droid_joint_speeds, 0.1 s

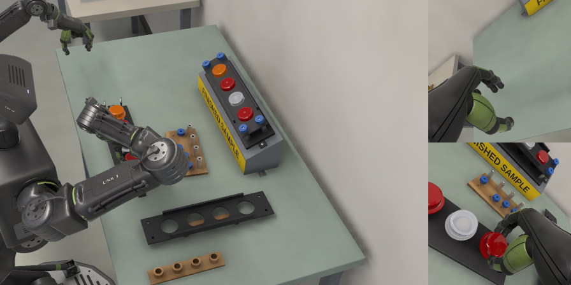R joints 118 20 -94 132 81 -95 119, 341 -29 68, 0 0 -100, 99 -15 0, 42, tips 14 18 124, 24 75 125, 6 75 125, -10 42 56, -22 42 51. L joints 120 97 -87 111 91 -85 11, 371 469 133, 1 0 -100, -100 5 -1, 56, tips 15 -11 124, 24 -82 126, 7 -82 125, -10 -40 66, -21 -39 60. Torso joints 301. Base. Camera -95 -1113 1261, 40 60 -70, 86 -51 5

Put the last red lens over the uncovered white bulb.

[0.02, 0.03, 0.03, 0.02, 0.03, -0.01, -0.02, 0.55, 0.001, -0.032, 0.000, 0.001, 0.031, -0.001, 0.000, 0.030, 0.000, 0.000, 0.000, 0.000, 0.000, 0.000, 0.000, -0.13, -0.26, 0.00, 0.30, -0.02, 0.15, 0.46, 0.64, 0.000, -0.017, 0.001, 0.000, 0.030, 0.002, 0.000, 0.030, 0.002, 0.000, 0.000, 0.000, 0.000, 0.000, 0.000, 0.000, 0.000, 0.000, 0.00]
